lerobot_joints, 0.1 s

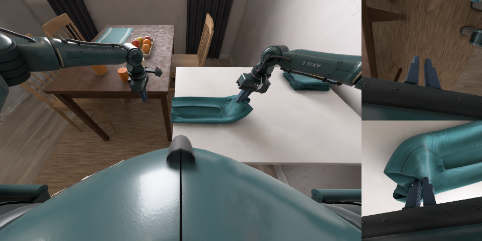R joints 91 50 -104 83 -78 71 -150, 521 -275 865, 0 18 -98, 1 98 18, 7. L joints 96 28 -115 76 101 -70 -48, 545 175 852, 0 1 -100, -100 5 0, 12. Torso joints 365. Base. Head 0 54. Camera 102 0 1283, 58 0 -81, 0 -100 0
{"right_j1.pos": 90.8, "right_j2.pos": 49.9, "right_j3.pos": -104.2, "right_j4.pos": 82.6, "right_j5.pos": -78.1, "right_j6.pos": 71.3, "right_j7.pos": -149.9, "right_grip.pos": 6, "left_j1.pos": 95.9, "left_j2.pos": 28.1, "left_j3.pos": -115.3, "left_j4.pos": 76.1, "left_j5.pos": 100.8, "left_j6.pos": -70.0, "left_j7.pos": -47.9, "left_grip.pos": 11, "t1.pos": 365.3, "forward.pos": 0.0, "left.pos": 0.0, "turn_left.pos": 0.0, "pan.pos": 0.0, "tilt.pos": 54.3}

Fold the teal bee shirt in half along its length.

{"right_j1.pos": 92.9, "right_j2.pos": 48.5, "right_j3.pos": -105.0, "right_j4.pos": 83.6, "right_j5.pos": -77.7, "right_j6.pos": 72.1, "right_j7.pos": -147.5, "right_grip.pos": 6, "left_j1.pos": 95.8, "left_j2.pos": 28.1, "left_j3.pos": -115.3, "left_j4.pos": 76.1, "left_j5.pos": 100.7, "left_j6.pos": -69.9, "left_j7.pos": -47.9, "left_grip.pos": 11, "t1.pos": 366.7, "forward.pos": 0.0, "left.pos": -0.1, "turn_left.pos": 0.0, "pan.pos": 0.0, "tilt.pos": 54.3}
